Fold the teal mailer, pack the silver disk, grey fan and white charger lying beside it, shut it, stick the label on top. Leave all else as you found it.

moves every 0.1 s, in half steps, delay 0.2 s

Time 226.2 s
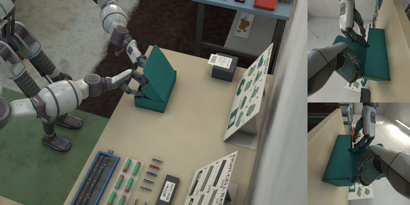C552 R475855546584548474544468584017t522530652i529568652m506569653e329803472 L486858583585548479498542591019t520466652i530430654m507422652e406847727

Rt500499500 Li500498500
Rt500501500
Rt500502500
Rt500503500
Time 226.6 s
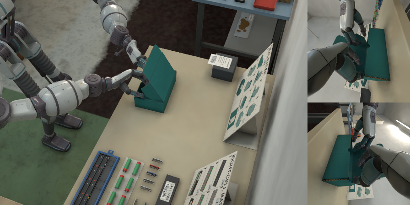C552 R475855546584548474544468584041t521524653i529585654m506586654e329803472 L486858583585548479498542591028t521467653i530419654m506418654e406847727

Rt500503500
Rt500503500 Lt501499501
R496498499t500503500 L498498502
R484492501 L488492508
R469486502 L474486515
R450480506 L453478521t500500499
R434476511 L440476524
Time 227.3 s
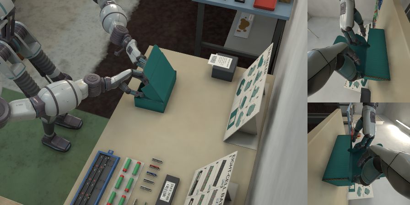C552 R473855546584548474544468584036t522529653i529585654m506586654e328803472 L485857584585548479498542591027t522466654i530419654m506418654e406847728

R430474514 L435474525
R438478501502502502500e457470483 L446464523498498502500
R464486468507506508500e463462484 L475436519486490507500e494498511
R488492440511512515500e473458484 L505410515475482513500
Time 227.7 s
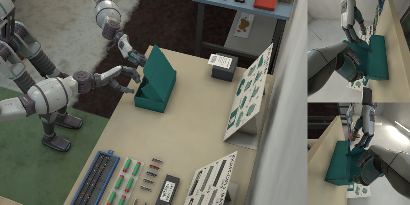C552 R460850548584548474544468584036t522530653i529586654m506586654e319799469 L474852589585548479499542591027t522466653i530419654m506418654e401847735

R504496435518518522500e491450486 L517400514463474521500
R511494441523520527500 L517404508454468525500
R522488445522520531500 L513410486452464525500
R532490447522520533500 L508426461452464525500e477578356
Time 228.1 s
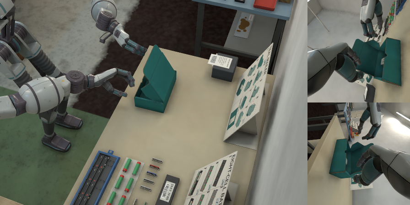C552 R455848538576558472554467577036t522530653i529586654m506586654e314790465 L472835593582553480484556581027t522466653i530419654m506418654e400848734

R547484453522518533500 L506448434452466523500e498556348
R556486459522516533500 L501470416457468521500e513532353
R563482464520512533500 L500476414461470518500e501526351
R564482469518510532500 L499478418466474517500e490520355
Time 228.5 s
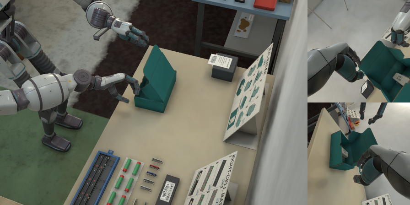C552 R461846527557578473571470563036t522530653i529586654m506586654e321777464 L473820586576561479454574550027t522466653i530419654m506418654e396862708

R561482472517508528500 L495484436475482511500e496508395
R552484476513504523500 L497492467489492504500
R548488477510500521500 L500500492
R547484479508500518500e558454525
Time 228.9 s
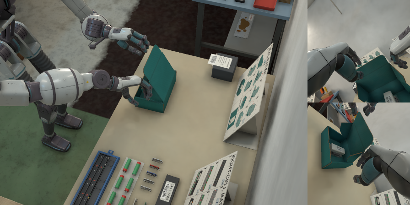C552 R474843520536591481581479554036t522530653i529586654m506586654e338760466 L473815569572566477438576521027t522466653i530419654m506418654e396865680

R555488483510498521500e556494524
R567498494510492522500e568538529
R581502505509486524500
R579516531509478524500
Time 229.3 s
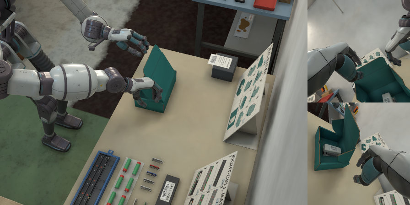C552 R484841516522597488584487553036t522530653i529586654m506586654e351751471 L473815568572565477438576520027t522466653i530419654m506418654e396865679

R575520559508468520500
R563526571505462515500
R555526569503460513500e597544582
R544526563500458508500e589536582
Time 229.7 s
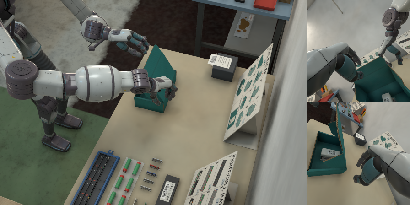C552 R500844522506600497575497566036t522530653i529586654m506586654e371763483 L473815568572566477438576520027t522466653i530419654m506418654e396865679

R536528561499458504500e577536582
R531536566500472502500e560532572
R528548578500488500500e546530561
R523558585e534530550
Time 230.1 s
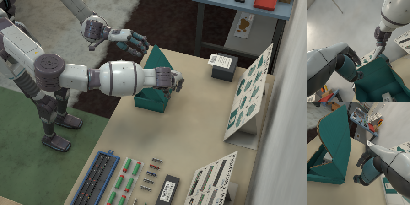C552 R509849536500600500551500586036t522530653i529586654m506586654e390773500 L473815568572565477438576520027t522466653i530419654m506418654e396865679

R517558581e528528543
R511538555
R504516521
R500500500
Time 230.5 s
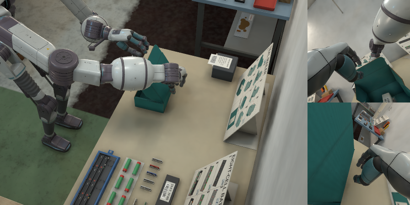C552 R515860553500600500546500589036t522530653i529586654m506586654e399779512 L473815568572565477438576520027t522466653i530419654m506418654e396865679

hold
hold
hold
hold
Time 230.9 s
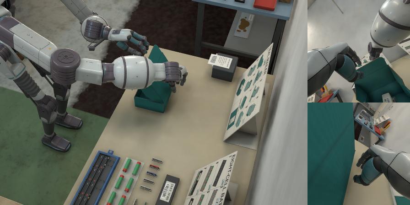C552 R515863556500600500546500589036t522530653i529586654m506586654e400780513 L473815568572565477438576520027t522466653i530419654m506418654e396865679

L502500502
hold
hold
hold
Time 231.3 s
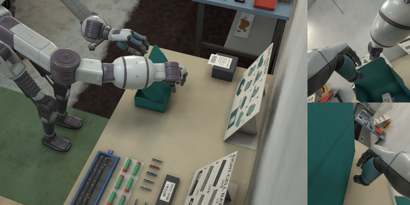C552 R515863556500600500546500589036t522530653i529586654m506586654e400780513 L473815568572565477438576520027t522466653i530419654m506418654e396865679

L522486494502498509500e550470496
L541478488505498515500e577452484
L550492488504498517500e558462478
L542526486505498515500
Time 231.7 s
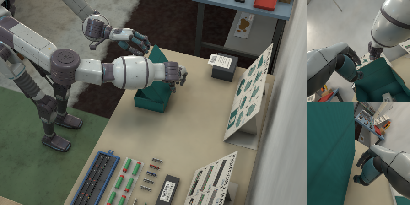C552 R515862556500600500546500589036t522530653i529586654m506586654e400780513 L476813568570568478435573520027t522466653i530419654m506418654e400863679

L535538489502500509500
L528540492
L515530497
L506510499500500500500
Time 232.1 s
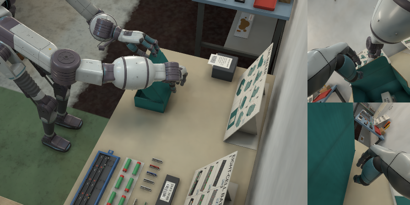C552 R515862556500600500546500589036t522530653i529586654m506586654e400780513 L485819565563575481428566522027t522466653i530419654m506418654e407858675

L500500500
hold
hold
hold
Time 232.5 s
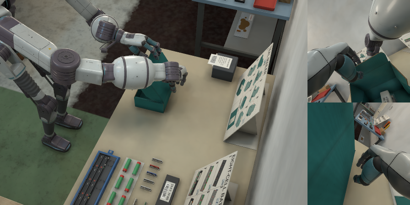C552 R515863556500600500546500589036t522530653i529586654m506586654e400780513 L486821565563575481428566522027t522466653i530419654m506418654e406859676

L500498500
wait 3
Lt500497500i500503500m500503500
Lt500496500i500504500m500505500
Lt500496500i500504500
Lt500497500i500505500m500505500
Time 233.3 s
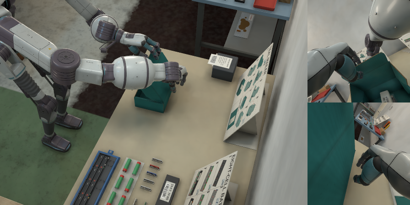C552 R515863556500600500546500589036t522530653i529586654m506586654e400780513 L486821565563575481428566522024t522465653i530420654m506420654e406859676

Lt500497500i500505500m500505500
Lt500497500i500505500m500505500
Lt499497500i500505500m500505500
Lt499497500i500505500m500505500
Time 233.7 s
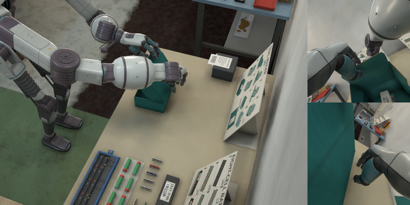C552 R515863556500600500546500589036t522530653i529586654m506586654e400780513 L486821565563575481428566522014t522461653i530426655m506426654e406859676

Lt500496500i500505500m500505500
Lt500496500i500505500m500505500
Lt500496500i500504500m500504500
Lt500498500i500503500
